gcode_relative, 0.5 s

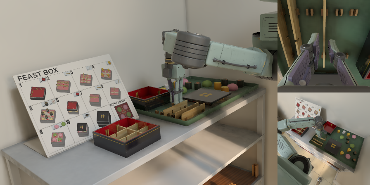R 586 99 66, 0 0 -100, 100 1 0, 17. Base. Camera -222 1027 458, 71 -64 -28, -69 -72 -10

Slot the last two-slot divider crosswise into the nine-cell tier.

G91 G1 X0.9 Y-1.6 Z-26.8
